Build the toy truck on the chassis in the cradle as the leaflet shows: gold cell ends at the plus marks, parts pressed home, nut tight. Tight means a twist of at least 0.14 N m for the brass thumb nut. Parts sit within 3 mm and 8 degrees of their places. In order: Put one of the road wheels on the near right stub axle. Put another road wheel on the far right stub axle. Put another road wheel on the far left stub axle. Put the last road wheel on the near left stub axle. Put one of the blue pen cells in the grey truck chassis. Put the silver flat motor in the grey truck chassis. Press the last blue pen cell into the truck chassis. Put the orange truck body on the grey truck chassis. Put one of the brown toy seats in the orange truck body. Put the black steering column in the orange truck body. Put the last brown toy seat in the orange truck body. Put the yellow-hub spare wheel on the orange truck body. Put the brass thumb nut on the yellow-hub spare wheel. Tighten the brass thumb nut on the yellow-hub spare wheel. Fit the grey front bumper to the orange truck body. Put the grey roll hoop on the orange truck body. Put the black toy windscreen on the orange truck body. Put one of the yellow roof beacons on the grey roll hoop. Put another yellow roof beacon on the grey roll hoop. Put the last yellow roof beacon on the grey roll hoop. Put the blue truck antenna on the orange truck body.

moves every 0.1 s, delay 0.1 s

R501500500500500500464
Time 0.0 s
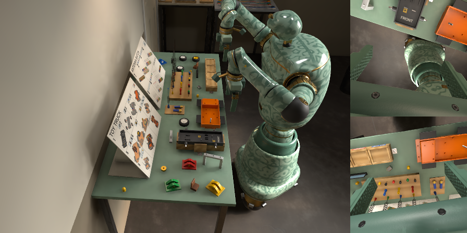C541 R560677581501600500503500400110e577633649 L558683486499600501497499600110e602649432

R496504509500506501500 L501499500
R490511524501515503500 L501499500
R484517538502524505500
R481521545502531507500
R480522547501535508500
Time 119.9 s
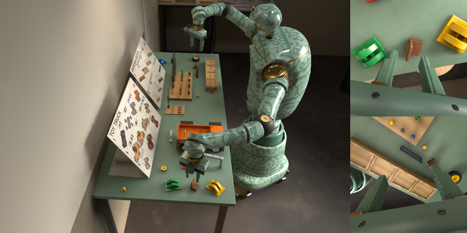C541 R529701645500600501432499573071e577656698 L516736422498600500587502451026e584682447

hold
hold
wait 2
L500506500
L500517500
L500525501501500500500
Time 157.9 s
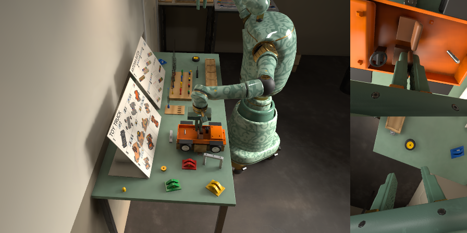C541 R536654692502600501415502447040e583625739 L524730489498600499400498506006e597671500

hold
hold
hold
hold
hold
R500516502500496500534 L501479500
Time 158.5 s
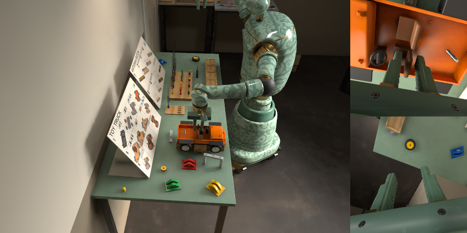C541 R536654693502600501415502447040e583625739 L524729489499600498400499506022e597671500

R499533503500491500500 L501459500
R498547506499486500500 L500456501
R498554506499482500500 L500465500
R498559506499479500500 L500474499
R499560505500478500500 L500480500
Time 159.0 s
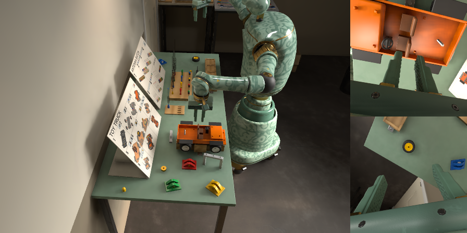C541 R535676695502600501429502429074e579635746 L524712489498600498400498506022e596668501

R499560506500477500500 L501488500
R498559506499477501500 L501495500
R498559506499477501500
R498560506500477500500
R499560505500477500500
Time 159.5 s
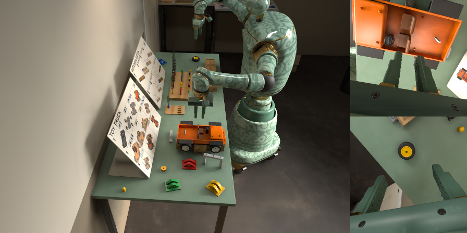C541 R534711698501600501469501405074e576655755 L525708489498600498400499506022e596666501

R499559505499478500500
R499556505499481501500
R499551504500485501500
R499542502500489501500
R499532502500493500500
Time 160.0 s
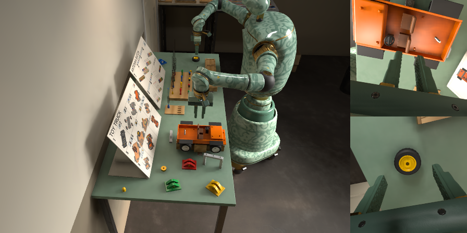C541 R534739700501600500500500400074e574668756 L524708489499600498400499506022e596666501

R500517501
hold
R500500500500500501500
hold
hold
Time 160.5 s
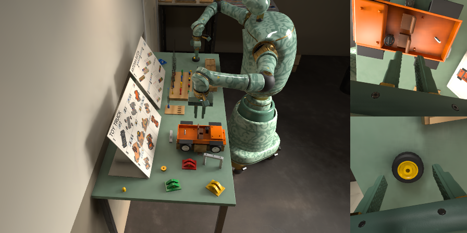C541 R534744700501600500503500400074e574670756 L525708489499600498400499506022e596666501

R501499500
hold
R501503500
R500511501
R500518501499500499500
R500519500
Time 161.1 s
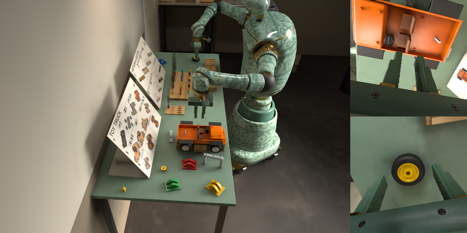C541 R534747700501600500503500400074e573671756 L525708489499600498400499506022e596666501

R501514500500500500500
R501506500
hold
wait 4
R501499501
hold
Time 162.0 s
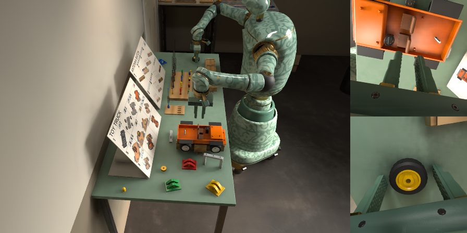C541 R534752700501600500503500400074e573674755 L524708489499600498400499506022e596666501

hold
hold
R500499500500500500460
R500499500500500500460
R500499500500500500460
R501500501500500500490
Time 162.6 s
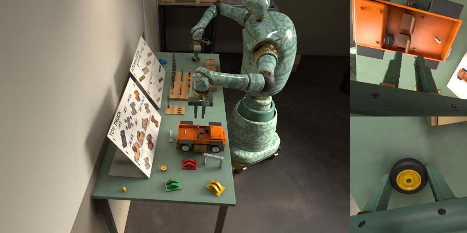C541 R534752700501600500503500400054e573674756 L524708489499600498400499506022e596666501

R501500500500500500490
R501500500500500500490
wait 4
R500482497500502500500
R501463492500503500500
R501448484500506500500
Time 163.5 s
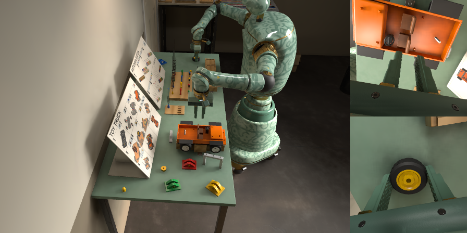C541 R534749700501600500502500400054e573673756 L524708489499600498400499506022e596666501

R501443478500508500500
R501440474500509500500
R502440473500510499500
R502443473500509499500
R501447474500508500500
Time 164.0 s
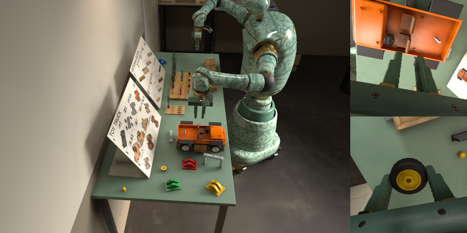C541 R534717688501600500486500401054e569656748 L524708489499600498400499506022e596666501

R501456479500506500500
R501466484500504500500
R501482492
R501494497500501500500
hold
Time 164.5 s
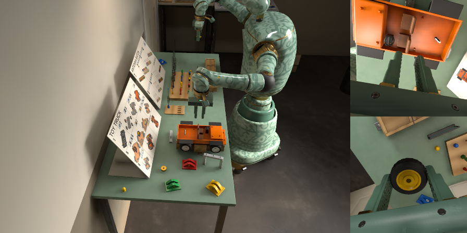C541 R535700679501600500478500402054e567648742 L525708489499600498400499506022e596666501

hold
hold
B501504502
B504511506
B507520511
B509529516
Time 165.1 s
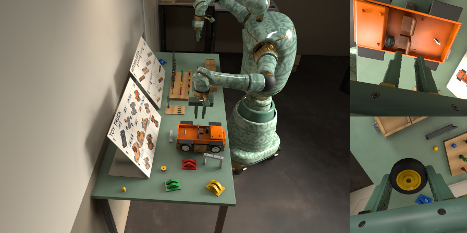C541 R534700677501600500479500402054e566648740 L525707487498600498400499505022e596666499

B512537520
B514544524
B516550527
B518556530
B519561533
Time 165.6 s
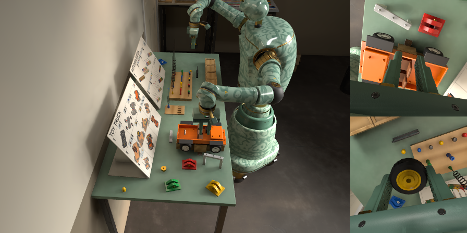C541 R523700648501600500486500401054e551648713 L529708457499600498400499498022e599666475

B520565535
B520568536
B521569537
B521569537
B521569537
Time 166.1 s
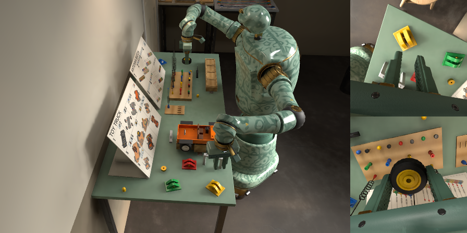C541 R511700593501600500500500400054e527648656 L543708405499600498401499484022e611666429

B520567536
B519563534
B518559532
B517554529
B515548526
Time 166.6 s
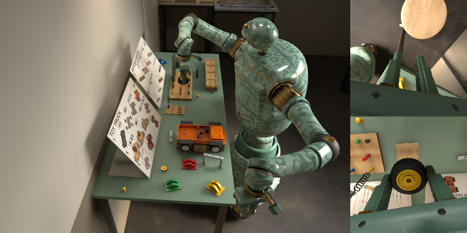C541 R506700547501600501512500401054e516648618 L560708364499600498404499472022e623666400

B513541522
B511533518
B508525514
B505516509
B503508504
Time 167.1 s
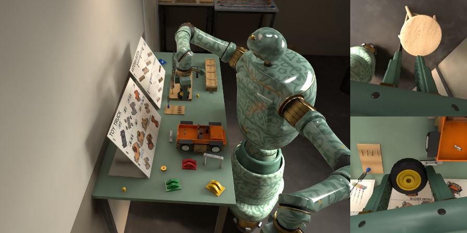C541 R506700517501600501519501402054e510648588 L574708338499600498406499465022e634666379

hold
hold
hold
hold
hold
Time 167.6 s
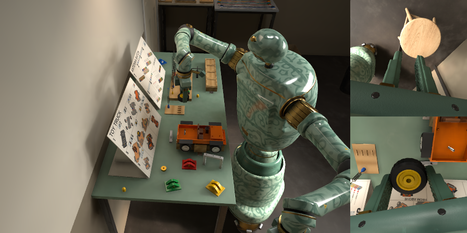C541 R506700514501600500520500402054e510648585 L575708336499600498407499464022e635666377

hold
R502508487500497500500
R503516472500493500500
R503524460500489500500
R503528454499487500500
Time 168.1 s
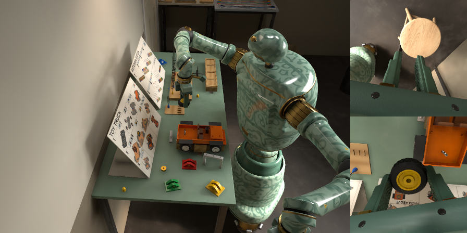C541 R507706504501600501529501404054e507650575 L575708336499600498407499464022e635666377

R503531455499487501500
R503530460499488501500
R502528472499492501500
R502525484499495500500
R501515493
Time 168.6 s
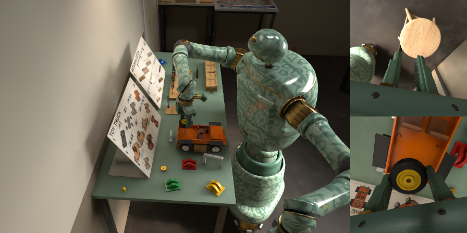C541 R507720487500600501544501410054e505656558 L575708336499600498407499465022e635666377

hold
hold
hold
R500501501
R500502501
R500502500
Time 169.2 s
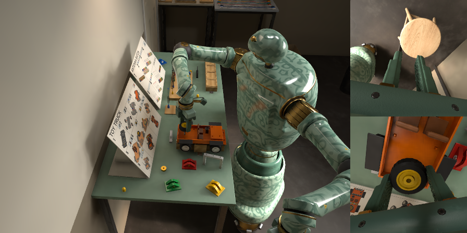C541 R508723486500600500546500411054e505659557 L575708336499600498407499464022e635666377

R500502500
R500504500
R501506501
R501509501
R500512500
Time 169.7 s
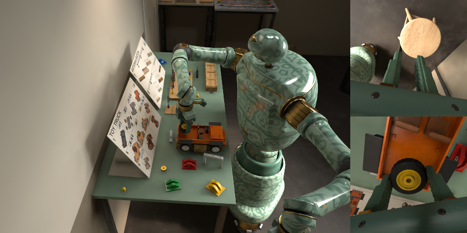C541 R508725486500600501546500411054e505660557 L575708336499600498407499465022e635666377

R500513500
R501513500
R501512501499500500500
R501512500
R500508500
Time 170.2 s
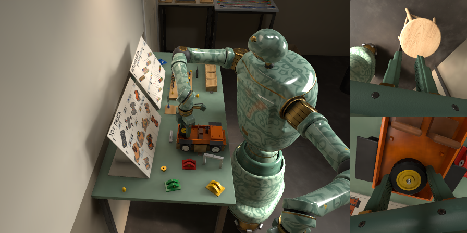C541 R508732486500600500546500411054e504664556 L575708336499600498407499465022e635666377

hold
hold
R500499501
hold
hold
R501499500
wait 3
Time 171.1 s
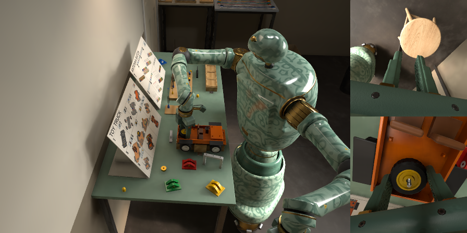C541 R508734486500600500546500411054e504665556 L575708336499600498407499465022e635666377

hold
hold
hold
R501500500500500500510
hold
hold
R500499500
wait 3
R501479500 L490503513500505500521
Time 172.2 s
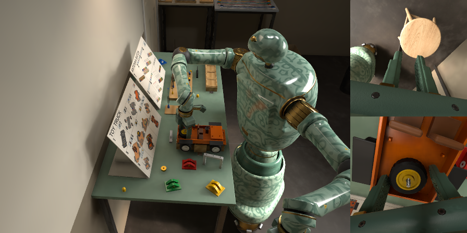C541 R508734486500600500546500411064e504665556 L575708336499600498407499465022e635666377

R499460504 L478507527500510500500
R493459521500505501500 L468509539500515500500
R486470541501512500500 L463511545500518500500
R481480553500516500500 L460512548501521500500
R479487557500517500500 L460512549501522500500
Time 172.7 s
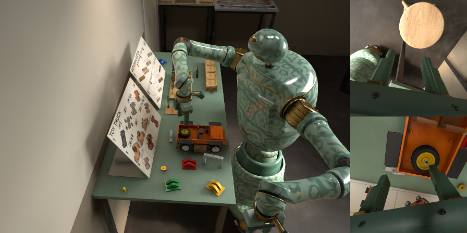C541 R504718497500600500536500407064e505656565 L561713353499600497401499487043e631665376

R479492559501518500500 L460513549501523500500
R480493559501519500500 L459513549501525500500e465492502
R481494557501517500500 L459513549501526500500e462491505
R482495552501515500500 L459513549501526500500
R485496543501511500500 L460513548501526500500
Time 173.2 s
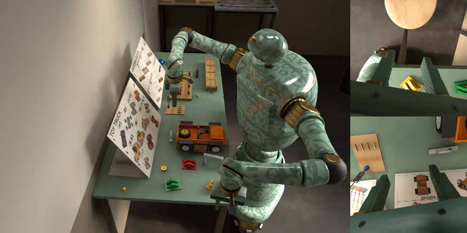C541 R493713529500600499503499400064e512656598 L537720381500600499406501535043e609661378

R488496532501508500500 L459513548501527501500
R494498518 L459513548501527501500
R498499507 L459513549501527501500
L459513548501526501500
L460513548500526501500
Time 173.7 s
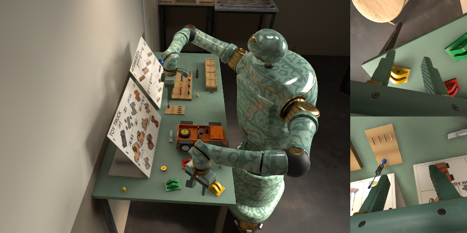C541 R489713538500600500496500400064e515657604 L518727404500600500430500572043e590663385

L459513549500525501500
L459513549500524501500
L459513549501523500500
L460514548501523501500
L462515545500520501500
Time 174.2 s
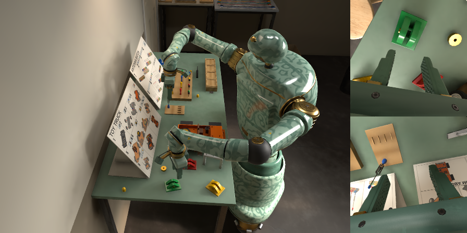C541 R489713538500600500496500400064e515656604 L495734431500600501471499596043e562671406

L466517541500517501500
L475519531500513501500
L485520518500508502500
L493513507500504502500
hold
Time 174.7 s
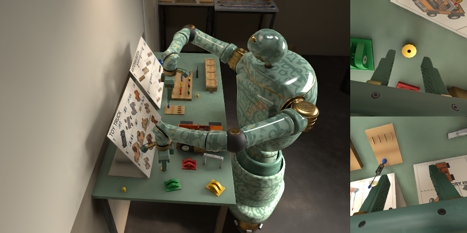C541 R489713538500600500496500400064e515656604 L483744445500600501491499600043e552680423

hold
L500500500
hold
L500502500
L500512499
L500522499499500500500
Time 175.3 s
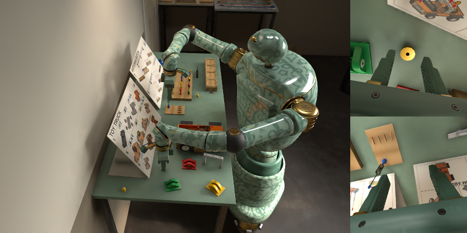C541 R489713538500600500496500400064e515656604 L483745445499600501491499600043e552681424

L500517499
L500506500
hold
hold
L501499500500500500460
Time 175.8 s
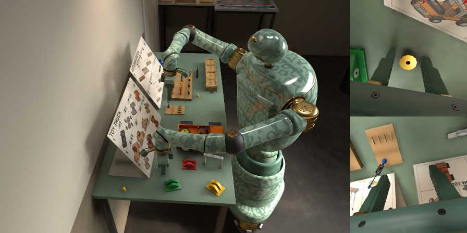C541 R490713538500600500496500400064e515656604 L483750444499600500491500600043e552684425

L501499500500500500460
L501499500500500500469
hold
hold
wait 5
L500483499500498500500e500487498
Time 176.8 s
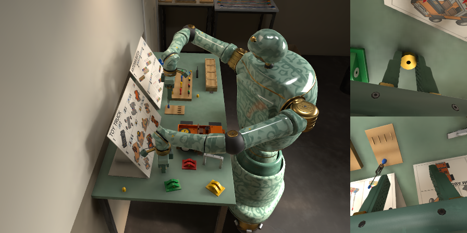C541 R489713538500600500496500400064e515656604 L483750444499600500491500600023e552684425

L501466500500495500500e501477496
L502451502500491500500e502469495
L505446506500487500500
L510446515500484500500
L516450525500483499500
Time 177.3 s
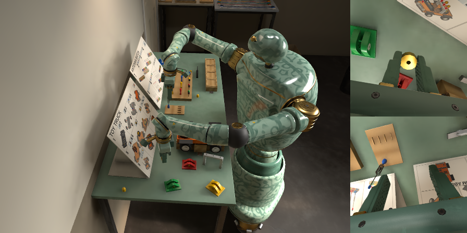C541 R489713538500600500496500400064e515656604 L484730446498600500476500597023e553672423

L524462536501482499500
L528475545501482500500
L531488550500483500500
L532496552500483499500
L531502549501485499500
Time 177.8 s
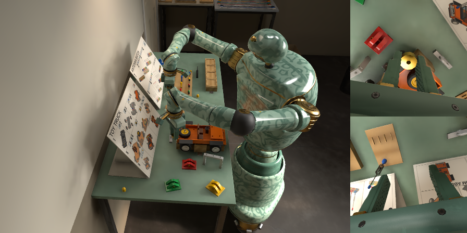C541 R489713538500600500496500400064e515656604 L497716467498600499447500585023e555656423

L528506544501487499500
L521511533501491500500
L513515520500495500500
L506511509
L502504503
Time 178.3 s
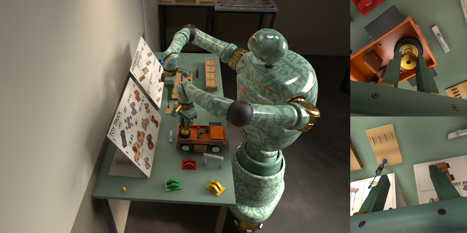C541 R489713538500600500496500400064e515656604 L508722484499600499433500574023e553653430

hold
hold
L501501500501500500500
L502502500501500499500
L502503500
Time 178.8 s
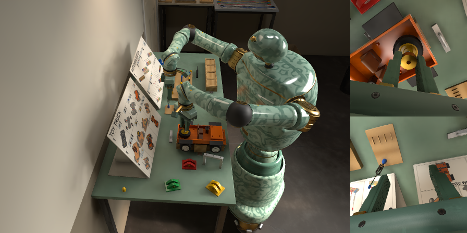C541 R489713538500600500496500400064e515656604 L508722485499600500433499574023e553653430

L501503501
L501505501
L501506500
L501508500
L500508500
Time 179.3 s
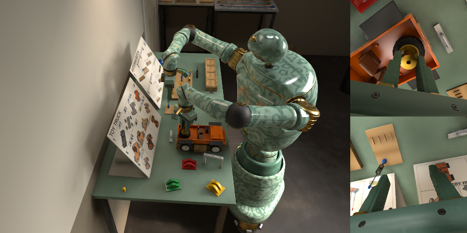C541 R489713538500600500496500400064e515656604 L508725485500600501433500574023e553655430

L500505500
L501502500
hold
hold
L501501500500520500500
L501501500501540500500
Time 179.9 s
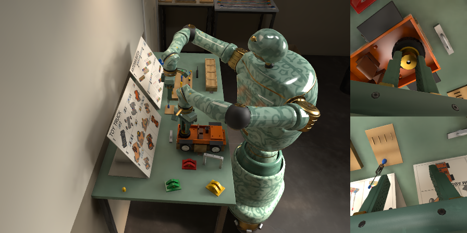C541 R490713538500600500496500400064e515656604 L508726485500600501435500576023e553656430

L501501500501550500500
L501501501500551500500
L501501501500551500500
L501501501501550500500
L501501501501551500500
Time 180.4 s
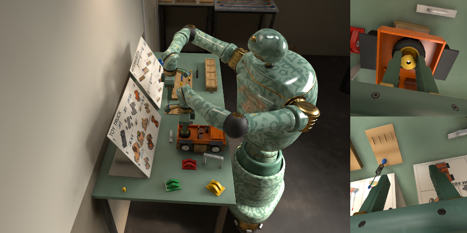C541 R489713538500600500496500400064e515656604 L508726485500600501518499598023e552664427

L501501501500551500500
L501501501500551500500
L501500501500547500500
L501500501501531499500
hold
